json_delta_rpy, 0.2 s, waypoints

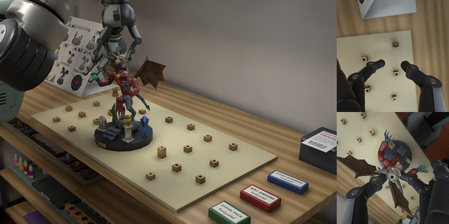R 491 10 278, -8 -15 -98, -81 59 -2, 22, tips 0 -20 144, 23 78 145, 0 19 146, -23 82 143. L 651 288 127, 17 29 -94, 97 -20 11, 31, tips 0 25 145, 23 -103 129, 0 -23 147, -23 -103 129. Base. Camera -264 -1044 638, 61 69 -39, 75 -66 0

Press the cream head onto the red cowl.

{"right": {"position": {"x": -0.5, "y": 0.9, "z": -4.3}, "rotation": {"roll": 0.1, "pitch": 0.0, "yaw": 0.1}, "grip": 0.05, "thumb": {"thumb_x": 0.0, "thumb_y": 30.4, "thumb_z": -16.0}, "index": {"index_x": 0.0, "index_y": 0.6, "index_z": 0.2}, "middle": {"middle_x": 0.0, "middle_y": -47.0, "middle_z": -31.2}, "ring": {"ring_x": 0.0, "ring_y": -0.3, "ring_z": 0.2}}, "left": {"position": {"x": 16.2, "y": 16.8, "z": -29.9}, "rotation": {"roll": 1.9, "pitch": 3.4, "yaw": -6.5}, "grip": 0.24, "thumb": {"thumb_x": 0.0, "thumb_y": -0.3, "thumb_z": -0.1}, "index": {"index_x": 0.0, "index_y": 0.0, "index_z": -0.2}, "middle": {"middle_x": 0.0, "middle_y": -0.1, "middle_z": -0.1}, "ring": {"ring_x": 0.0, "ring_y": -0.2, "ring_z": 0.4}}, "base": {"forward": 0.1, "left": 0.0, "turn_left": 0.0}}
